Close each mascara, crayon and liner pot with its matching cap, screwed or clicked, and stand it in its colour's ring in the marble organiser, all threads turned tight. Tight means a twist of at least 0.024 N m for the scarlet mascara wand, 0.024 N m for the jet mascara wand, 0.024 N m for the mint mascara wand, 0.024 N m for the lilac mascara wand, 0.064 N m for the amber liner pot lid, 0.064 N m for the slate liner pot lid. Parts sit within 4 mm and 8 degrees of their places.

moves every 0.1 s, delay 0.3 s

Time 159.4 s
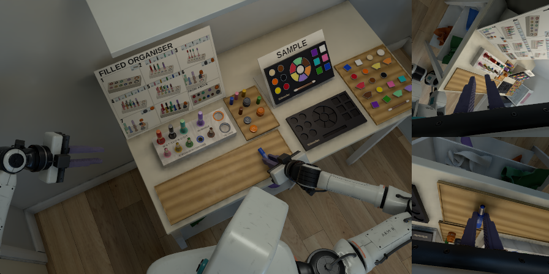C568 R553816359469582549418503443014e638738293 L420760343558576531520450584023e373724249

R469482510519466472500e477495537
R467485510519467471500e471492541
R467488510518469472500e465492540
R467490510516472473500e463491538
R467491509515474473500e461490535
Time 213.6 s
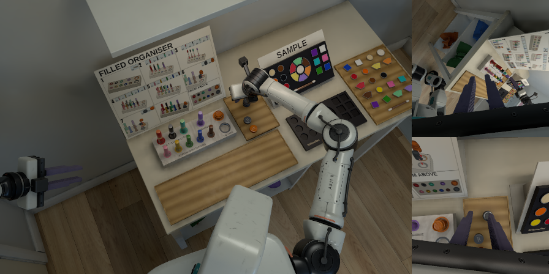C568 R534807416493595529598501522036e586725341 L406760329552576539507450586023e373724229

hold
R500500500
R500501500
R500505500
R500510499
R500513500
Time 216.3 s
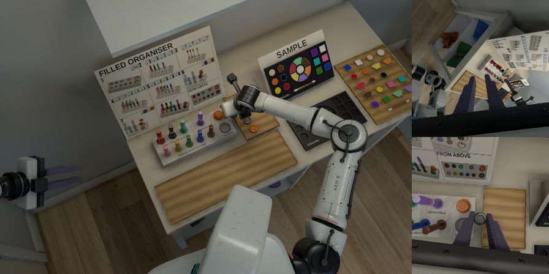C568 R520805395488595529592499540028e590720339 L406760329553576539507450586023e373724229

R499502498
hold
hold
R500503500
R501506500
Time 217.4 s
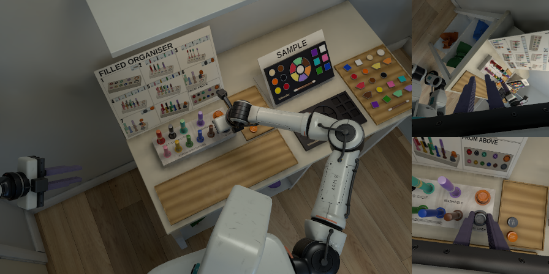C568 R515811389486595528590500544028e589722340 L406760329552576539507450586023e373724229

hold
hold
hold
hold
hold
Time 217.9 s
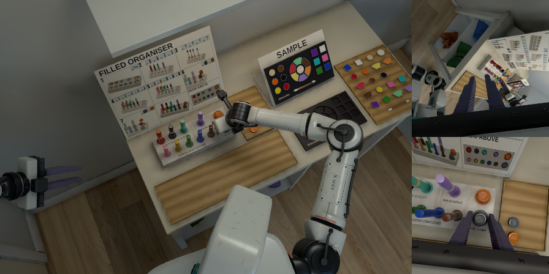C568 R515812389486595528590500544037e589723340 L406760329552576539507450586023e373724229

R500490500
R501481501499500499500
R508479503496503498500
R516482506492507498500
R523491510489509498500
R529503513488510497500
R529511514489510496500
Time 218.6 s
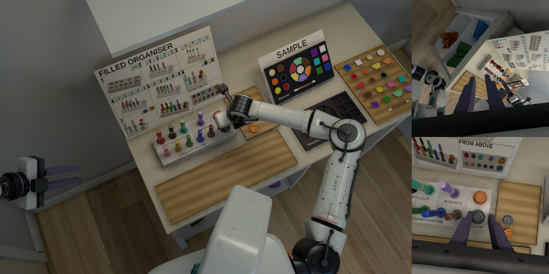C568 R518804390489596524591500541037e589720340 L406760329553576539507450586023e372724229

R527516513490509496500
R524521511492507496500
R521524509494506496500
R513522505497504497500
R505517503499502499500
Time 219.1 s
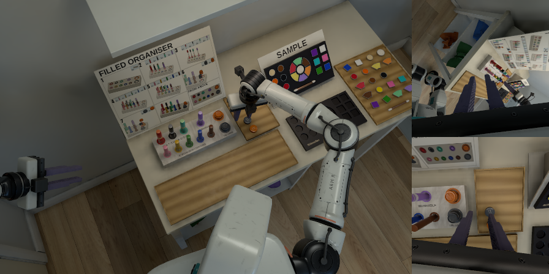C568 R534810398497600503597502523037e585725342 L406760329552576539507450586023e373724229

R501508502
R501502500
R501500500
hold
hold
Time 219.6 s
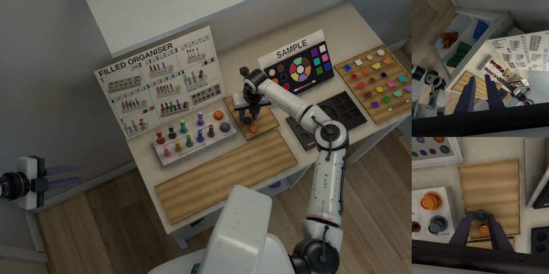C568 R537817399500600500598500519037e583730343 L406760329552576539507450586023e373724229

R500503500
R500506499
R500508499
R500507500
R500505500
R500504500
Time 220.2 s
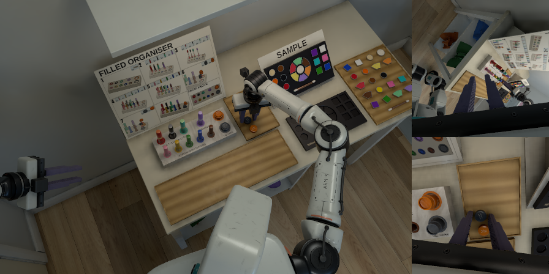C568 R538819399500600500598500519037e583731343 L406760329552576539507450586023e373724229

hold
hold
R500500500500500500463
hold
hold
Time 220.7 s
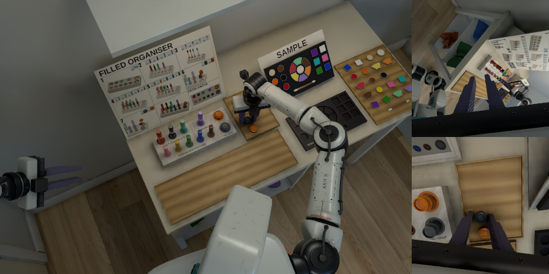C568 R538821399500600500598500519037e583732343 L406760329552576539507450586023e373724229

hold
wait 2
R500498500
R500491500500499500500
R499482499e501489500
R492471496500496500500e500483499
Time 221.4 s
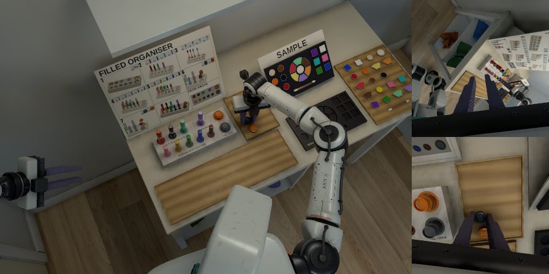C568 R538821399500600500598500519029e583731343 L406760329552576539507450586023e373724229

R482464492500492500500e495480500
R470466486500489500500
R462474481499488500500
R463488482499489500500
R469499485500490500500
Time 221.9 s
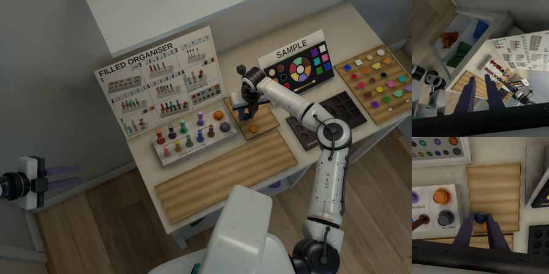C568 R534809397500600500597500526029e583725342 L406760329552576539507450586023e372724229

R480506490500494500500
R490509495500497500500
hold
R499502500
hold
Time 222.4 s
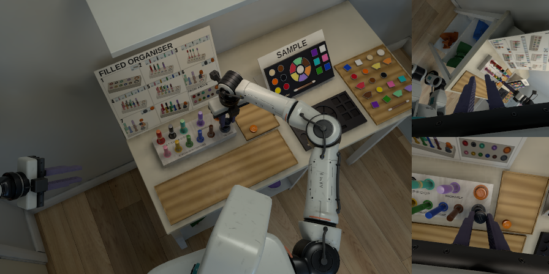C568 R517803389500600500590500543029e575721343 L406760329552576539507450586023e372724229

hold
R501503500
R501505499
R501506499
R500506500
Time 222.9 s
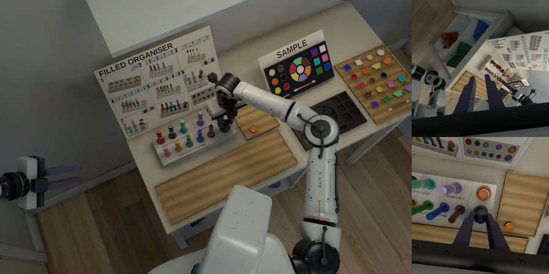C568 R516805388500600500590500544029e574723344 L406760329552576539507450586023e372724229

R500506500
R500505500
R500504500
R500503500
hold
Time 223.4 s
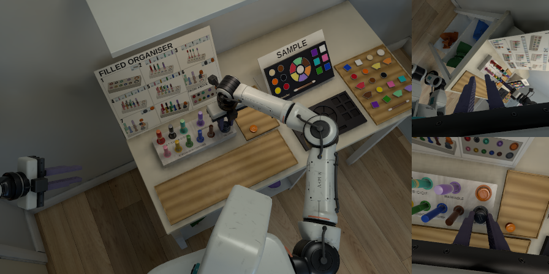C568 R516808388500600500590500544029e574724344 L406760329552576539507450586023e373724229

hold
R500502500500514500500
R500503500500529500500
R500504500500541500500e497496500
R500505500500550500500e496495500
R500505500500554500500e497497500
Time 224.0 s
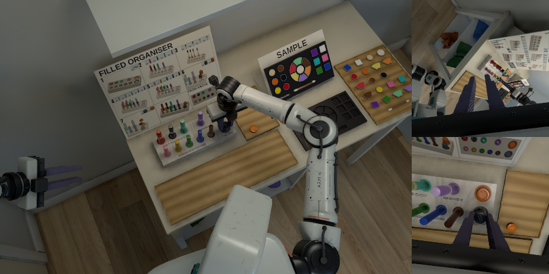C568 R516809388500600500593500536029e574724344 L406760329552576539507450586023e372724229

R500505500500555500500e499497499
R500505500500555501500e498496500
R500505500500555500500e498496499
R500505500500555500500
R500505500500554500500
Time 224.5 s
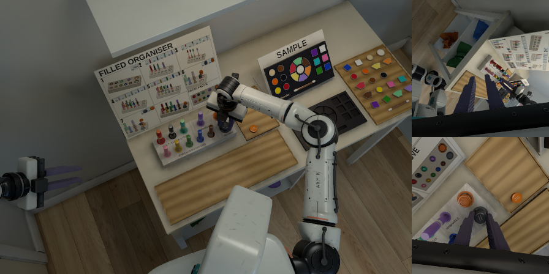C568 R516809388500600500579500439029e572721344 L406760329552576539507450586023e373724229

R500505500500554500500
R500505500500555500500
R500505500500555501500e498494499
R500505500500555501500e497496500
R500505500500555500500e499503501
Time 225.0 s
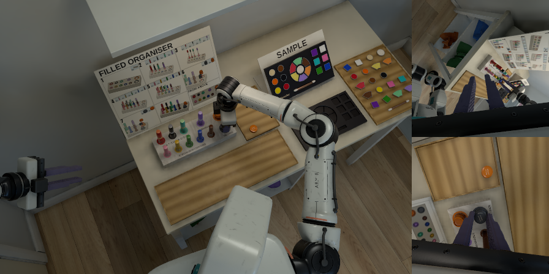C568 R516809388500600500498500400029e571719343 L406760329552576539507450586023e373724229

R500505500500554500500
R500505500500554500500
R500505500500555500500e500504501
R500505500500555500500
R500505500500555501500
